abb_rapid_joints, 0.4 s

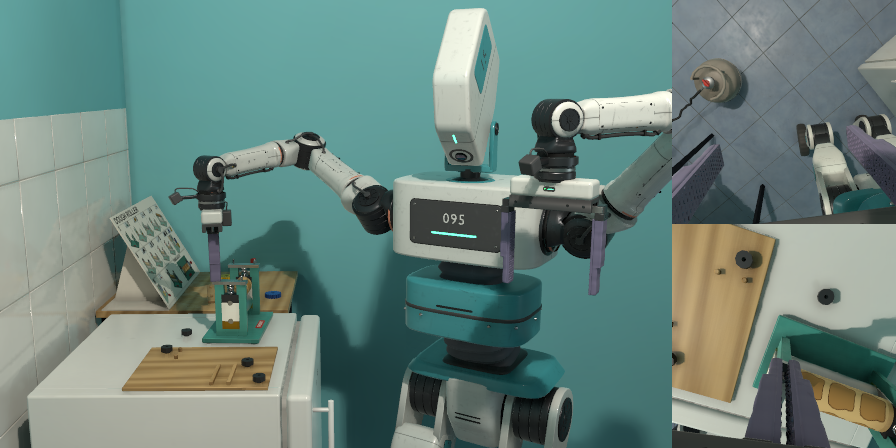R joints 46 123 -51 106 -68 85 37, 235 -579 166, 0 1 -100, -75 -67 -1, 5. L joints -12 137 35 111 -41 88 -140, 353 264 298, 0 0 -100, 0 -100 0, 128. Torso joints 354. Base. Camera 1494 613 607, -82 -55 -18, -55 83 -1
T_ROB_R: MoveAbsJ [46.1,123.2,-50.9,105.5,-67.6,84.7,37.5], vmax, fine, tool0;
T_ROB_R: g_MoveTo 5.2;
T_ROB_L: MoveAbsJ [-11.6,136.9,35.5,110.6,-41.5,87.6,-140.5], vmax, fine, tool0;
T_ROB_L: g_MoveTo 128.0;
Set_torso [353.9];
Set_base [0.0,0.0,0.0];

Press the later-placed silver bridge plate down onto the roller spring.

T_ROB_R: MoveAbsJ [43.8,125.3,-51.3,105.7,-66.1,81.2,56.2], vmax, fine, tool0;
T_ROB_R: g_MoveTo 0.0;
T_ROB_L: MoveAbsJ [-11.7,137.1,35.6,110.5,-41.4,87.5,-140.4], vmax, fine, tool0;
